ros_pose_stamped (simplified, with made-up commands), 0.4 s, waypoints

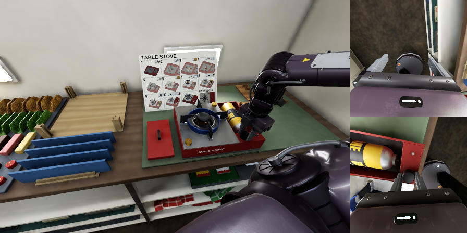R 250 -492 99, 0 0 -100, -98 21 0, 32. L 353 449 162, 0 0 -100, 71 -71 0, 110. Base. Head -36 43. Camera 118 -47 540, 59 -43 -68, -59 -81 0
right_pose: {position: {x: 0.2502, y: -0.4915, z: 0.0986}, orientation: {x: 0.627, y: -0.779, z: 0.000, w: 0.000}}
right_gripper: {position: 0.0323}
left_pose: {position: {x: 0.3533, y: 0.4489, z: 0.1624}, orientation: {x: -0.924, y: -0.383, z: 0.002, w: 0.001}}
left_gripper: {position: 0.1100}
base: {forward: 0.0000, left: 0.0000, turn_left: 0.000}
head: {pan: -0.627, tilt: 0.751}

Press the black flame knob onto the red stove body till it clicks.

right_pose: {position: {x: 0.2504, y: -0.4912, z: 0.0868}, orientation: {x: 0.627, y: -0.779, z: -0.001, w: -0.001}}
right_gripper: {position: 0.0225}
left_pose: {position: {x: 0.3538, y: 0.4488, z: 0.1623}, orientation: {x: -0.924, y: -0.384, z: 0.001, w: 0.002}}
base: {forward: 0.0000, left: -0.0002, turn_left: 0.000}
